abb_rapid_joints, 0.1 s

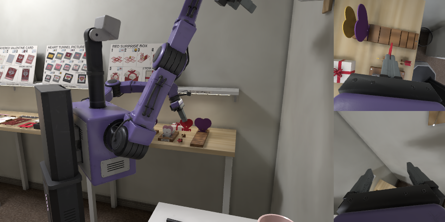R joints 156 14 72 27 68 104 0, 547 -277 673, 89 -11 -44, -25 -93 -27, 94. L joints 114 43 70 87 91 75 -33, 615 157 117, 28 -33 -90, -78 -63 -1, 1. Torso joints 562. Base. Camera -241 -913 496, 55 80 -23, 83 -56 0
T_ROB_R: MoveAbsJ [156.3,14.5,72.3,26.9,67.7,103.9,-0.2], vmax, fine, tool0;
T_ROB_R: g_MoveTo 94.0;
T_ROB_L: MoveAbsJ [114.4,42.7,70.4,86.5,91.5,74.9,-32.9], vmax, fine, tool0;
T_ROB_L: g_MoveTo 1.4;
Set_torso [562.2];
Set_base [0.0,0.0,0.0];

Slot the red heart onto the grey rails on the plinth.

T_ROB_L: MoveAbsJ [119.1,54.2,68.6,97.5,89.8,77.8,-34.3], vmax, fine, tool0;
T_ROB_L: g_MoveTo 0.0;
